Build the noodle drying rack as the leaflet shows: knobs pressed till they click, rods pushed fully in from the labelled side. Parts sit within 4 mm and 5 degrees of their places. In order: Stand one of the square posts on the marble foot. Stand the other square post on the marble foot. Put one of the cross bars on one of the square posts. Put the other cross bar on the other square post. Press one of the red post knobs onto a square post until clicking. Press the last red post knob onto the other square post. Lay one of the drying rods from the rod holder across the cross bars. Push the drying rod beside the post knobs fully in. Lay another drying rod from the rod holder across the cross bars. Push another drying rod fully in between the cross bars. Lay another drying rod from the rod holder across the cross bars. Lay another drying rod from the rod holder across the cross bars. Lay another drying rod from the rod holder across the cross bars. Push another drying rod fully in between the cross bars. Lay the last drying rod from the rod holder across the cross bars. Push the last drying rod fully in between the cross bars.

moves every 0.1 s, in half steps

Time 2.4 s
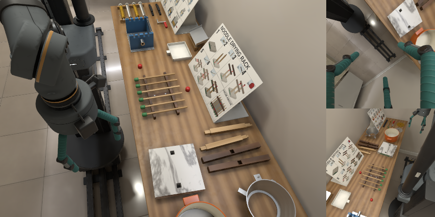C555 R459629309500600500597500524128e431544360

hold
B501500502
B504500508
B508500516
B511500524
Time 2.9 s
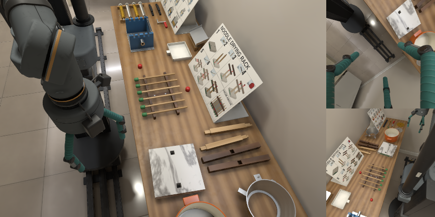C555 R463628309500600500596500527128e433544359

B515500531
B520499539
B524498546
B527497553
B530496558
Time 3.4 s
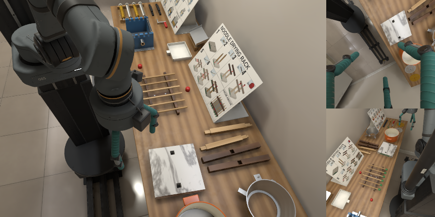C555 R483629311500600500591500541128e446544357

B534494563
B537491568
B539489573
B541486576
B543483579
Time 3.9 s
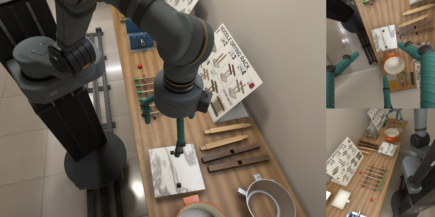C555 R516629321500600500575501566128e465544354

B543480581
B542476582
B541473582
B539471582
B537470581
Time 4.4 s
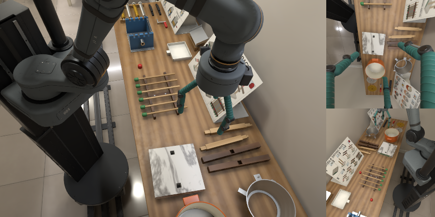C555 R537629335500600500554501584128e482544352

B534469579
B529468577
B526468573
B523469569
B519471564
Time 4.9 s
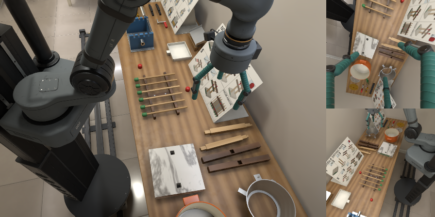C555 R548629353500600499527501596128e490544354

B515473559
B512475552
B510479546
B508482539
B505485532
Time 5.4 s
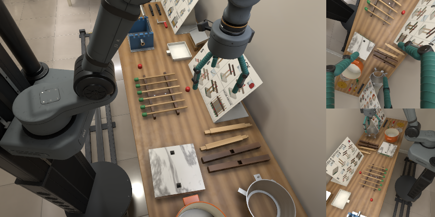C555 R548629367500600500507500600128e491544356

B504489525
B503493517
B501496509
hold
hold
hold
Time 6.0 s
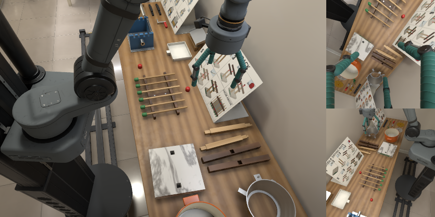C555 R547629371500600500503500600128e491544357

R500504500
R500514500e500514500
R500530500e500532500
R500544500e500542500
R500552500e502544501
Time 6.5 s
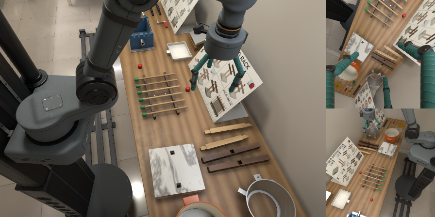C555 R547635370500600500503500600128e491550357

R500550500e502542501
R500542500e500540500
R500538500e500540500
R500538500e500540500
R500540500e500540500
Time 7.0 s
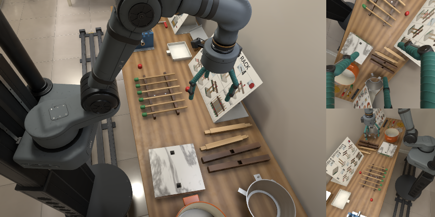C555 R548647370500600500503500600128e491561357

R500540500e500540500
R500536500e498540499
R500524500e498538499
R500510500
hold
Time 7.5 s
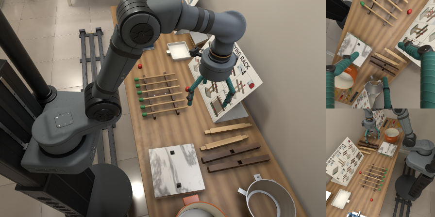C555 R548655371500600500503500600128e491570357

hold
hold
hold
R513508501500492500460
R528518504500484500460
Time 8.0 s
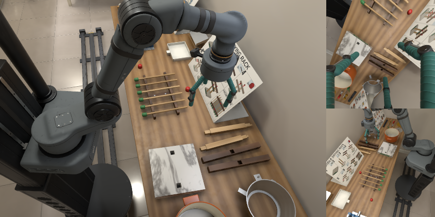C555 R549655371500600500500500600128e492571357

R540526504500474500460
R547530504500468500460
R547530504500464500460
R547530504501464498460
R546530506501464498460
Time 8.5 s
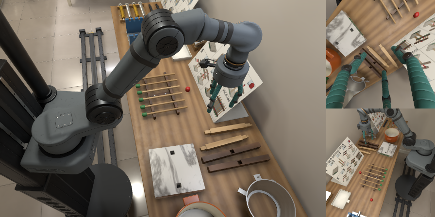C555 R561663372499600499471500596090e504578358

R544528505501464498460
R540526504501464498466
R537526502501464498500
R534524503501464498500
R531524503501464498500
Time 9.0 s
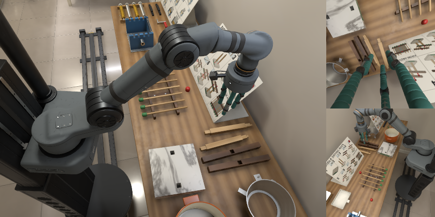C555 R571670373499600499440500580047e515588358

R525522502501464498500
R523522501501464498500
R519520500501464498500
R516518501501464498500
R513518501501464498500
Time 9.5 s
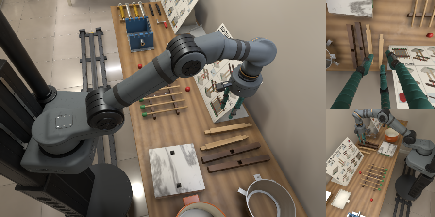C555 R577677373500600500414500551047e520594358

R513518499500464500500
R510518499500464500500
R512518500500464500500
R513518499500464500500
R513518499501464498500
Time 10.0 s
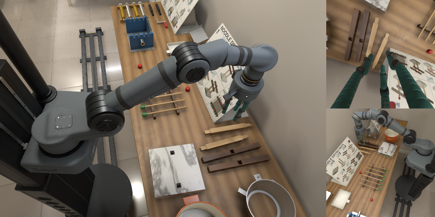C555 R580682373500600500402500519047e524600357

R512520500501464498500
R511522502500464500500
R511524502500464500500
R511528502500464500500
R511530502500464500500
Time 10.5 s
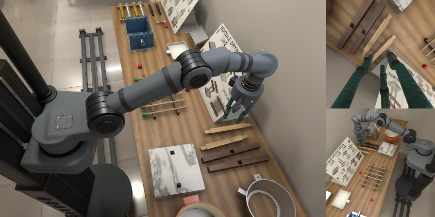C555 R583688373500600500401500487047e527606357

R509532504500464500500
R511534505501464498500
R511536505501464498500
R509538504500466500500
R508538505500466500500
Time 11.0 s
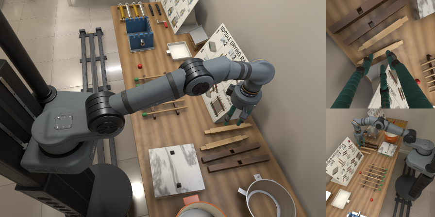C555 R585698374499600500411499454047e530614358

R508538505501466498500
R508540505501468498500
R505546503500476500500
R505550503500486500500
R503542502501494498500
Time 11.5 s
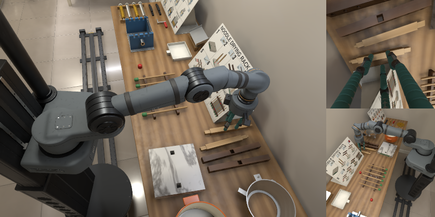C555 R587711375499600500426499433047e532624359

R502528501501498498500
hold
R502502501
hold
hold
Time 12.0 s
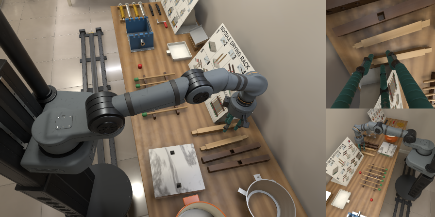C555 R587713375500600500426500433047e532626359

hold
R485500497
R466500497
R460498496500498500500
R462496497
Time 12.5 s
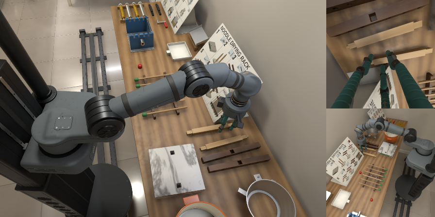C555 R580713375500600500427500432047e530616358

R471498498
R479500499
hold
hold
hold
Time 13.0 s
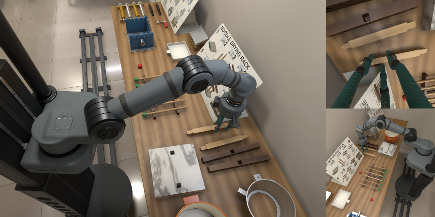C555 R577713374500600500427500432047e528611357

hold
R479500499
R461500498
R454498497
R457498496
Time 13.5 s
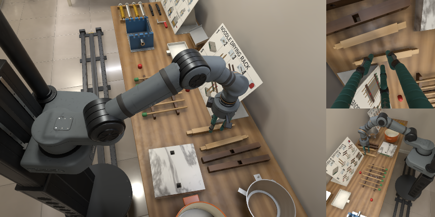C555 R570713374500600500427500432047e525605357

R468500498
R479500499
R488500500
hold
hold
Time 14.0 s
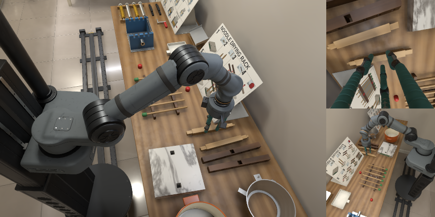C555 R565713374500600500427500432047e523601356

hold
R503520499
R503538499
R501538498
R500528500
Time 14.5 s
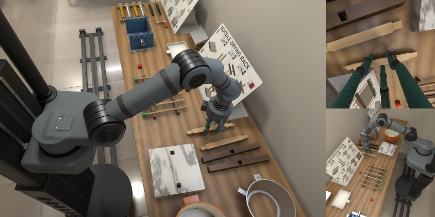C555 R565719374499600500427500432047e525606357

R500514500
hold
hold
R500500500500500500460
R500500500500500500460
R500500500500500500460
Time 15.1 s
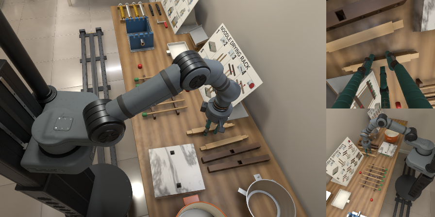C555 R565721374500600500427500432042e525607357

R500500500500500500460
R500500500500500500490
R500500500500500500490
R500500500500500500490
hold
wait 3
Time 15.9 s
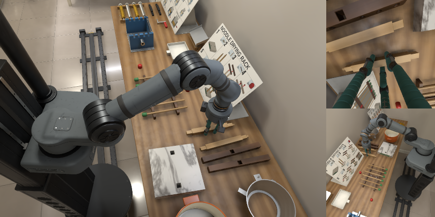C555 R565721374500600500427500432036e525607357

R500474500
R498448499497502498500
R487434491492508490500
R475434487487516482500
R471442482485520479500
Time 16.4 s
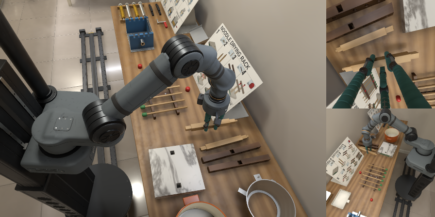C555 R562706372510599494422504438036e518595357

R470452481484520478500
R468458479482522476500
R467460481482522476500
R467460481482522476500
R466462478482522476500
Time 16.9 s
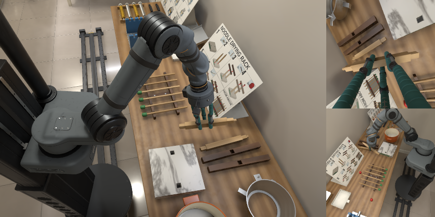C555 R554696367527594478413513452036e503582361

R466464478482522476500
R466466478483522475500
R465468477481522474500
R465472477481522474500
R463474476483522475500
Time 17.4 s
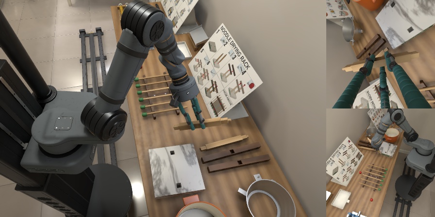C555 R543686361542579455410529468036e493578368

R462476473482522476500
R462478473482522476500
R460480474483522475500
R460480474483522475500
R459480471483522475500
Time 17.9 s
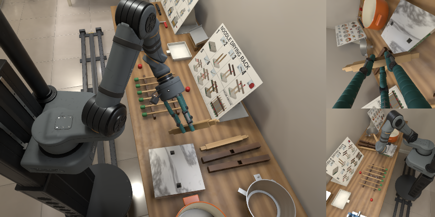C555 R533680353547559434414546481036e487582379

R461482472485522476500
R461484472484522478500
R461486472482522476500
R462488471483522475500
R465492470485522476500e504542550
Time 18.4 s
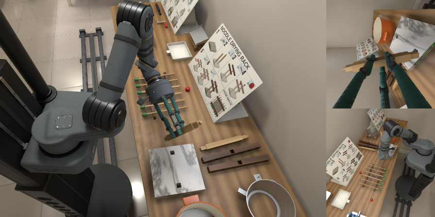C555 R522676345543537417424564489036e484591392

R466496468485520476500e504546545
R468498468485520476500
R469502466485522476500
R473506464485522476500
R475508465485522476500
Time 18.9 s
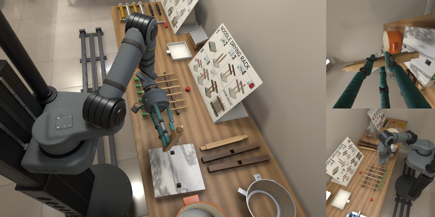C555 R514677337533516407437577491036e488606402

R476508468485520479500
R477510469487518480500
R486516467491514485500
R496522469493510488500
R503522476497506493500
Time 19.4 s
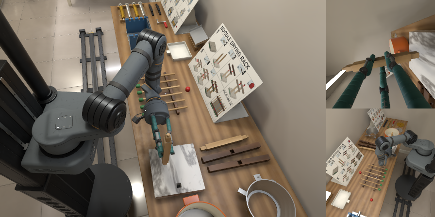C555 R509681328519500402450586491036e496621403

R507518485
R504510493
hold
R500500500500500500500
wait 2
R512498484
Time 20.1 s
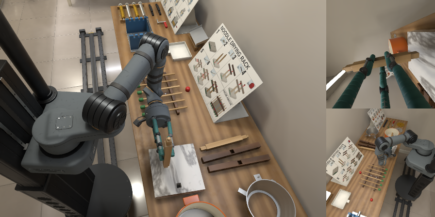C555 R510683326518500402450586491036e498624401

R525498469
R531500458
R533500457
R531498458
R533498459
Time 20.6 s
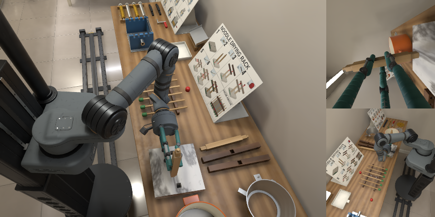C555 R518683316518500402450586491035e507624392

R531502463
R526508467
R516514479
R505516492
hold
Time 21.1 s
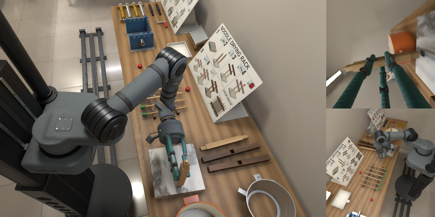C555 R524685308518500402450586491036e513626384

hold
R500500500
hold
hold
hold
R500504500
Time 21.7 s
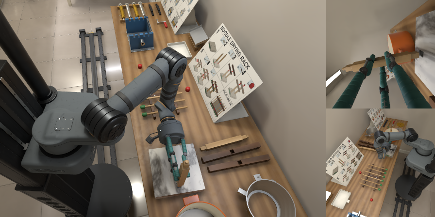C555 R524686308518500402450586491036e513627384

R500508500
R500510500
R500510500
R500510500
R500512500
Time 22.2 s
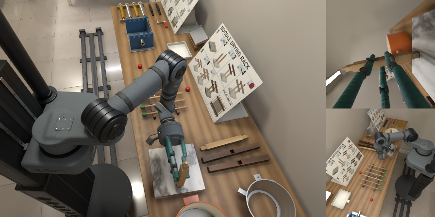C555 R524688308518500402450586491036e513629385

R500512500
R500500500
hold
hold
hold
hold
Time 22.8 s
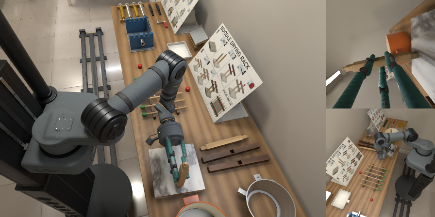C555 R524689308518500402450586491036e513630385

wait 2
R499500497
R498502496
R499502497
R504502498
R504500500
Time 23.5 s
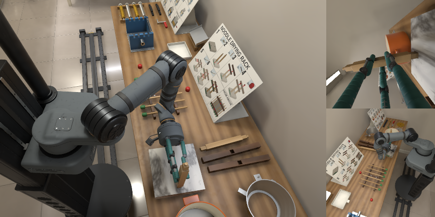C555 R524689308518501402450586492035e513630384

R502500504
R498502503
R496502502
R497502501
R501502498
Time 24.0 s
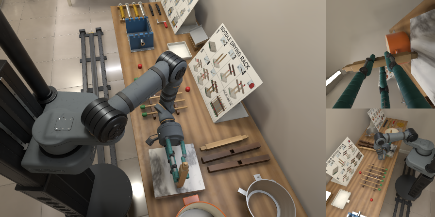C555 R523690309518500402451586491035e513631385

R501502498
hold
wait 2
R500502500
R500506500
R500510500
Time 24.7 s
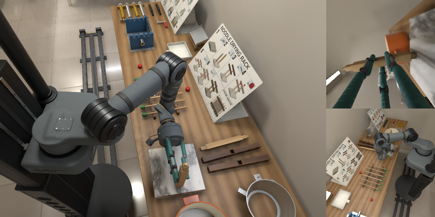C555 R524690308518500402450586491035e513632385

R500510500
R500510500
R500510500
R500508500
R500508500
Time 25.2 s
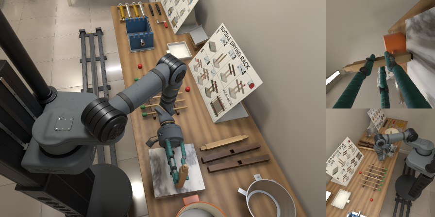C555 R524693308518500402450586491035e513634385

R500510500
R500510500
R500508500
R500500500
hold
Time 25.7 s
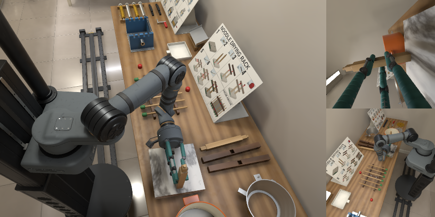C555 R523695308518500402451586491035e513636385

hold
hold
hold
hold
R500500500500500500518
hold
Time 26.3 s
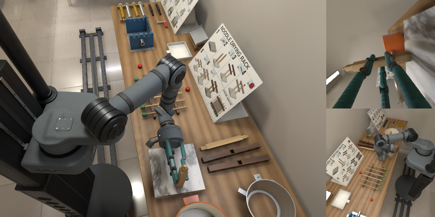C555 R524695308518500402450586491037e513636385

hold
hold
hold
hold
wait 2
R495500526
